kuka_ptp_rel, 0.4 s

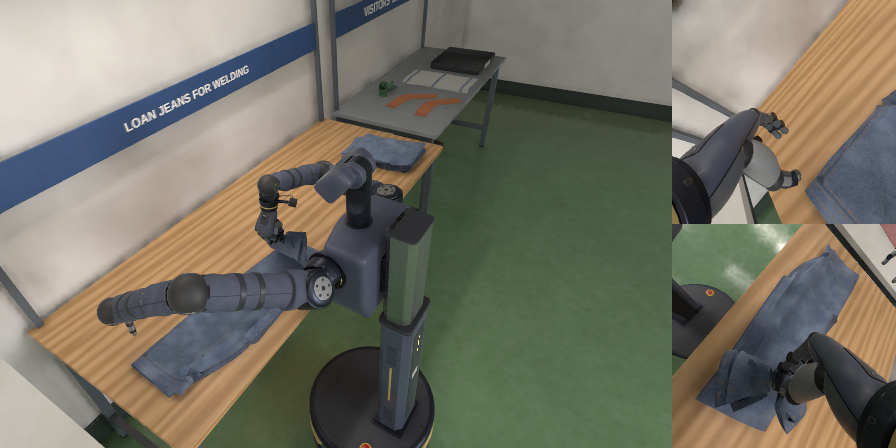R joints 84 18 -68 110 92 -100 1, 389 -12 188, 0 -44 -90, 0 90 -44, 3, tips 14 31 124, 22 48 125, 5 48 126, -12 47 121, -27 49 109. L joints -34 129 -5 80 2 30 113, 576 500 152, 8 -3 -100, -94 34 -9, 60, tips 15 -10 124, 24 -84 125, 6 -84 125, -10 -40 66, -21 -39 60. Torso joints 624. Base. Camera -436 824 1184, 44 -64 -63, -84 -54 -4

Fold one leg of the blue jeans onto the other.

R: PTP_REL {A1 2.22, A2 -5.98, A3 -7.19, A4 -4.93, A5 -1.55, A6 2.52, A7 1.43}
R: GRIP(0.0)
L: PTP_REL {A1 0.12, A2 0.07, A3 -0.08, A4 -0.05, A5 0.01, A6 0.14, A7 0.06}
SET_torso({t1 -1.2})
